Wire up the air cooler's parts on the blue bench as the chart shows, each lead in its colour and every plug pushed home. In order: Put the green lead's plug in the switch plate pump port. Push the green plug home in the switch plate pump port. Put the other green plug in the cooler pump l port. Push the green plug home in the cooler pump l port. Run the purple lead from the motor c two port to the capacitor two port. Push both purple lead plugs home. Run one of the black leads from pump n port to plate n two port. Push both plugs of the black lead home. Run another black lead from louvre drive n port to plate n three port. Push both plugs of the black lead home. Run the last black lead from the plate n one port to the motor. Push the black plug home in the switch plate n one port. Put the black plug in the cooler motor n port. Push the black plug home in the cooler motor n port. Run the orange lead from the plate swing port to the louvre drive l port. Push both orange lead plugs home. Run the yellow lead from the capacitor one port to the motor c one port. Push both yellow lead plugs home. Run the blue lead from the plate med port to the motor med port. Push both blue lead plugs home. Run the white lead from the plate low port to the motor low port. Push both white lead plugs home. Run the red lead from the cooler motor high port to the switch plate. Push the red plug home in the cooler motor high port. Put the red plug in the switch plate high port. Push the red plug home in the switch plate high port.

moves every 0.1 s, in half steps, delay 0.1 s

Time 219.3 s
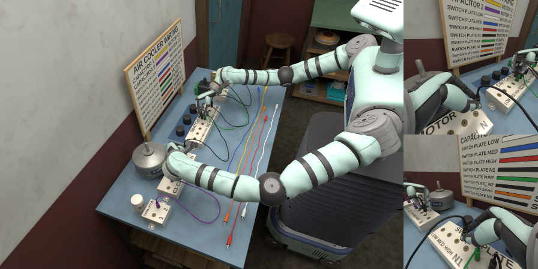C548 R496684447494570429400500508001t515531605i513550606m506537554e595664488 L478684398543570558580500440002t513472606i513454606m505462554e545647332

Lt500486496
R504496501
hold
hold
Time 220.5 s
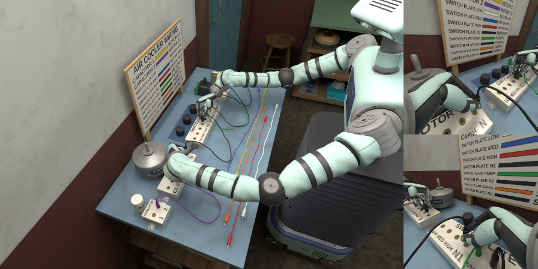C548 R497688446493569428400499508001t514531605i513550606m506537555e596666487 L478688399543569558580500440002t512472606i513454606m505462555e545650333

R504504499t500507498i502490497 L502502502
L502500500
R502500502t500508497i502488496 Lt500485496i502510497
Rt500507498i501490497 L504500501t500484495i502511496m500500499
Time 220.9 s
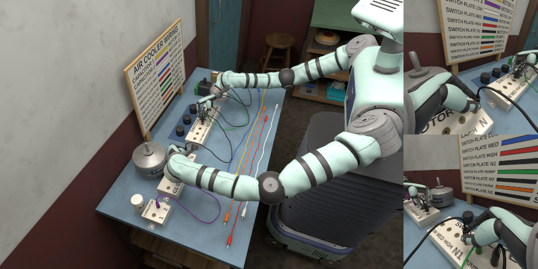C548 R497689446493569428400499508001t513530605i513550606m506537554e596667487 L478689399543569558580500440002t511472606i514454606m505462555e545650334

Ri501490497 Lt500482494i502513495m500500498
Rt500508498 Lt500481494
Rt501510497i502489496 Lt501480493i503514495
Rt501509497i502491497m500500499 Lt501479493m500500499
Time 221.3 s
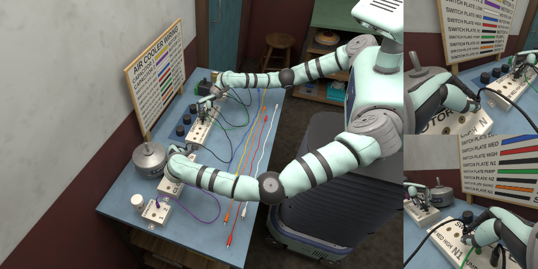C548 R497689446493569428400499508001t513529605i513549606m506537554e596667487 L478689399543569558580500440002t511473606i514456606m505462554e545650334

Li502515494
Rt500510497i501490497 Lt506486496i496513495
Rt500509497i501491497 Lt509494499i494507497
Rt500508498m500500501 Lt509499501i496505498
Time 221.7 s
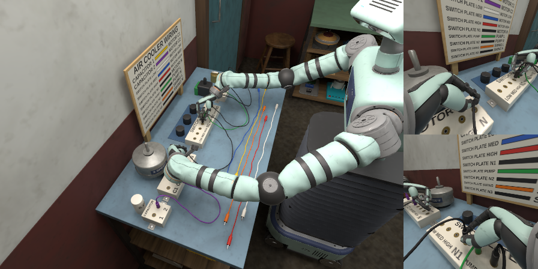C548 R497690446493569428400499508001t513529605i513549606m506538554e596667487 L478689399543569558580500440000t508459602i517463604m505462553e545650334

Lt505503502i499497501m500501503
Lm500501505
Lm500501506
Lt506502502i499496501m500500505
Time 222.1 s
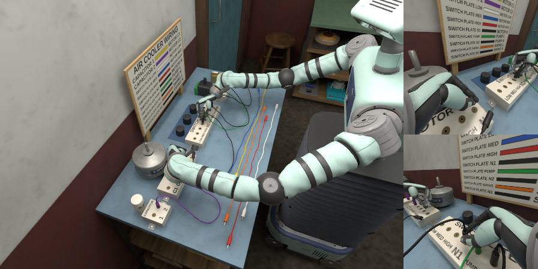C548 R497690446493569428400499508002t513529605i514548606m506538554e596667487 L478689399543569558580500440000t507461603i515463604m505463556e545650334

Lm500500504
Lt506502502m500500503
Li499496501
Li500495502
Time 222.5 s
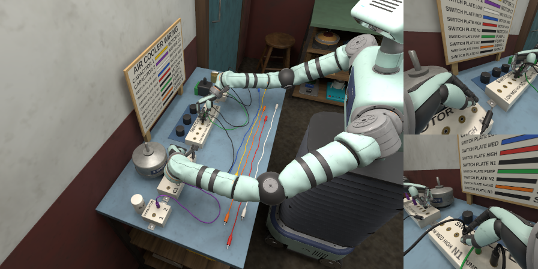C548 R497690446493569428400499508002t513528605i514548606m506538554e596667487 L478689399543569558580500440000t507462603i515462604m505464561e546650334

L502500502t505502501m500500501
hold
Li500496501
L504496499t504503501
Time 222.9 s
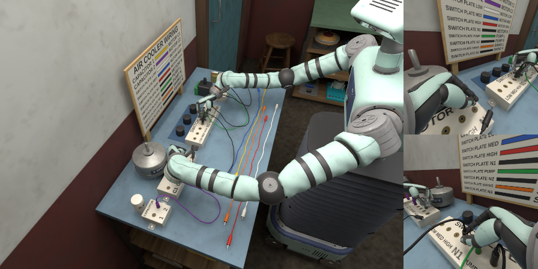C548 R497690446493569428400499508002t513528605i514548606m506538554e596667487 L478690400543569558580500440000t507461603i515461604m505464562e545650334

hold
Li500496502
Lt504503501
Li501495502
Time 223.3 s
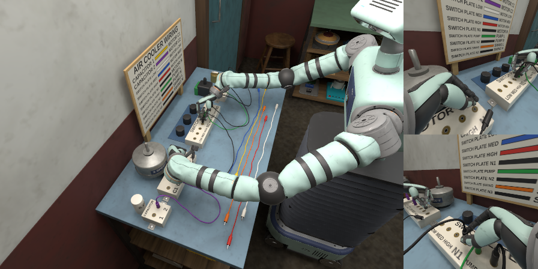C548 R497690446493569428400499508002t513528605i514548606m506538554e596667487 L478690399543569558580500440000t507461603i516461604m505464562e545650334

Lt503499499i501500500m500500499
Li501500500m500500498
L504500501i501500500m500500497
Lm500500497
hold
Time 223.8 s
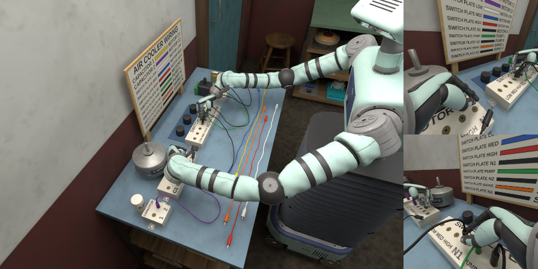C548 R497690446493569428400499508002t513528605i514548606m506538554e596667487 L478690399543569558580500440000t508460602i517462604m505464561e546650334

Lm500500498
hold
hold
R502498500
hold
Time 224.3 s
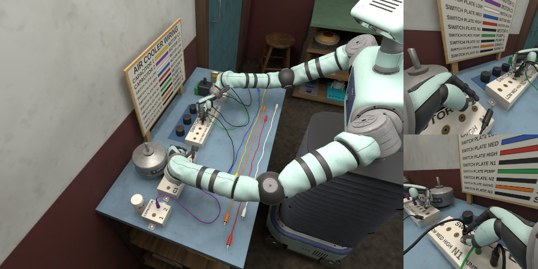C548 R497690446493569428400499508002t513528605i514548606m506538554e596666487 L478690399543569558580500440000t508460602i517462604m505464558e546651334

R502500500
Rt501510497i501491497
R502502502t501512496i502489496
Rt501513496i502488496m500500499
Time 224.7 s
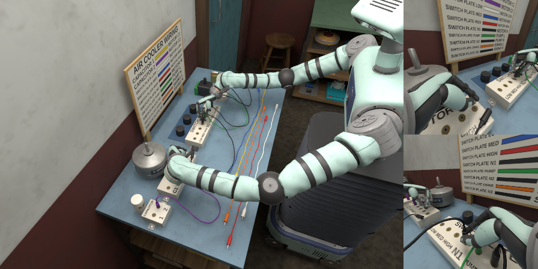C548 R496690446493569428400499508002t513529605i513548606m506538554e596666487 L478690399543569558580500440000t508460602i517462604m505464558e546651334

Rt500514495i502487495 Lt502501500
Rt501515495i502485495
Ri502485494
Rm499500499
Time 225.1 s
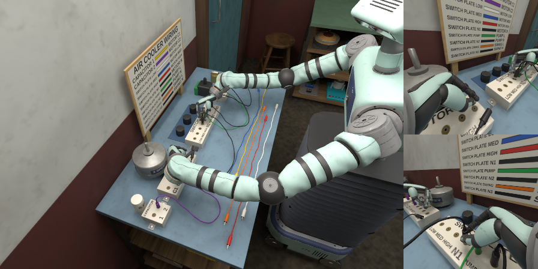C548 R496690446493569428400499508001t514529605i514548606m506538554e596666487 L478690399543569558580500440000t508460601i517462604m505464558e546651334

Rt500515495
hold
hold
hold
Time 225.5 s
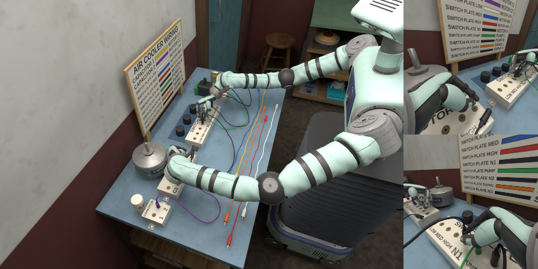C548 R496690446493569428400499508001t514529605i514548606m505538553e596666487 L478690399543569558580500440000t508460601i517462604m505464558e546651334

hold
hold
hold
R504502501
hold
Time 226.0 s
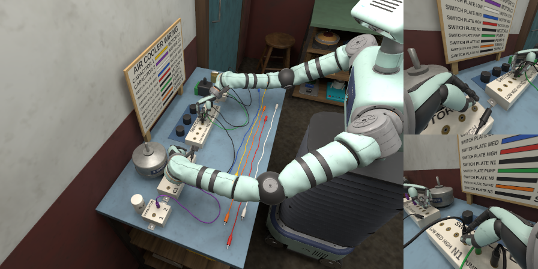C548 R496690446493569428400499508001t514529605i514548606m505538553e596666487 L478690399543569558580500440000t508460601i517462604m505464558e546651334

R504502499
R502504500
R502504502
R505504503
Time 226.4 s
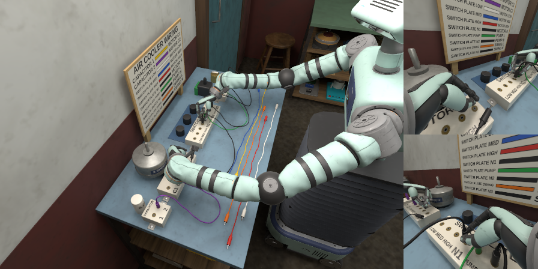C548 R496690446493569428400499508001t514529605i514548606m505538553e596666486 L478690399543569558580500440000t508460601i517462604m505464558e546651334

R504504501 Li501498501
hold
hold
hold
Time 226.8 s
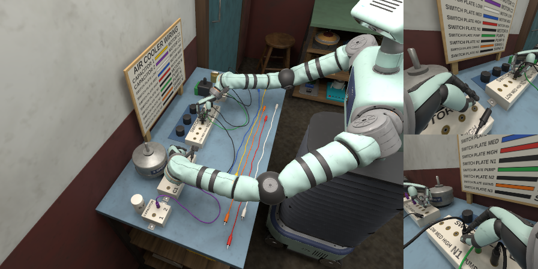C548 R496691446493569428400499508001t514529605i514548606m505538553e596667487 L478690399543569558580500440000t508460601i518461604m505464558e545651334

hold
R504498499t500511496i501490496m500500502 Li500499500
R504496499t499502499i500499499m500500504
R502494502t499496499i499505499m500498507
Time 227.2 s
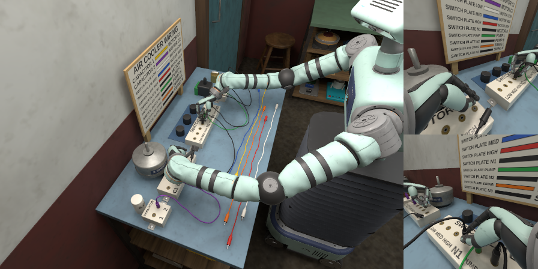C548 R497691446493569428400499508001t513529605i513548606m505538553e596667487 L478690399543569558580500440000t508460601i518462604m505464558e546651334

R502488500t499495500i499506500m500499508
R504482499t500495500i500506500
R506480499500500498500t500497500i500503500m500500502
R506480497t500499500m500500501
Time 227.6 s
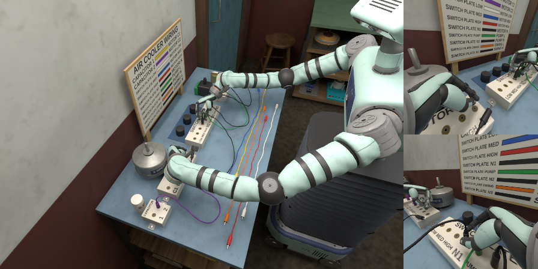C548 R497688446494569428400500508009t513524605i513554605m505537562e596666487 L478690399543569558580500440000t508460601i518461604m505464558e546651334

R504486497
R502492500t500501500
Li500499501
hold
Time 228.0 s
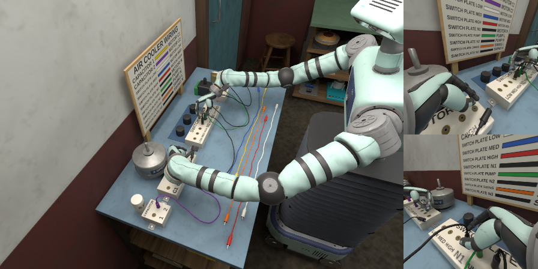C548 R496687446494569428400500508009t513524604i513554605m505536562e595666487 L478690399543569558580500440000t508460601i518461604m505464558e546651334

Rt500503500i500498500
R502496502t500505500i500496500
hold
R502494502t500505500i500496500
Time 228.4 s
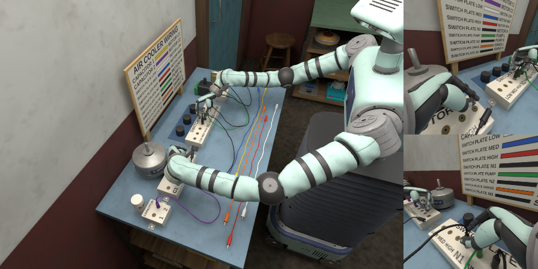C548 R496687446494569428400500508004t513527605i513552605m505536562e595665487 L478690399543569558580500440000t508460601i518461604m505464558e546651334

Rt500504500i500495500
R502496502t500504500
Rt500505500i501495500
Rt500502499i500498499
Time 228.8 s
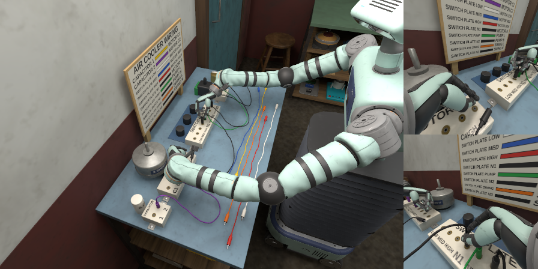C548 R496687446494569428400500508000t513531605i513548606m505536562e595665487 L478690399543569558580500440000t508460601i518461604m505464558e546651334

R504498499t500506498i501494498m500500499
R504504499t500508497i501492497m500500497
R504512499
R504518501t500509497i501491497m500500497
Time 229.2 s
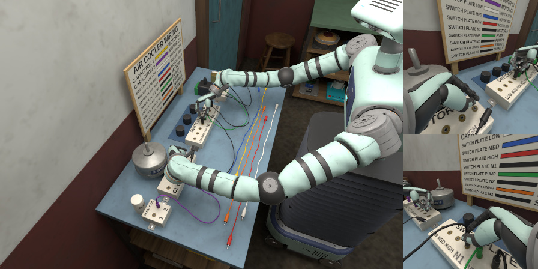C548 R496687446494569428400500508000t513532604i513547605m505537561e595665487 L478690399543569558580500440000t508460601i518461604m505464558e546651334

R504520501t500510497i502490497m500500497
R504520501t500511496i502489496
R504520501t499511496m500500497
R502514502 Lt502500501
